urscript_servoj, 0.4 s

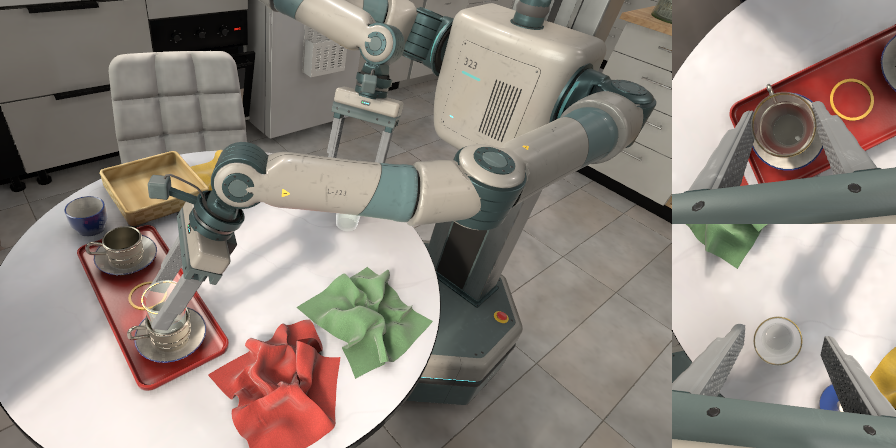R joints 110 33 -98 141 -94 76 -96, 442 -86 872, 26 13 -96, 42 -91 0, 86. L joints 89 0 -84 43 75 -64 19, 891 -48 832, 45 -21 -87, -43 -90 0, 63. Torso joints 538. Camera 1058 428 1409, -58 -50 -64, -72 69 11
servoj([1.9260, 0.5777, -1.7179, 2.4595, -1.6482, 1.3325, -1.6767]) # right
rq_move(84) # right
servoj([1.5456, 0.0067, -1.4655, 0.7470, 1.3129, -1.1201, 0.3302]) # left
rq_move(129) # left
set_torso([0.538])

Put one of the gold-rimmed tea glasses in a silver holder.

servoj([1.9253, 0.5781, -1.7183, 2.4585, -1.6485, 1.3322, -1.6779]) # right
servoj([1.5333, 0.0050, -1.4654, 0.7433, 1.3049, -1.1111, 0.3295]) # left
rq_move(135) # left
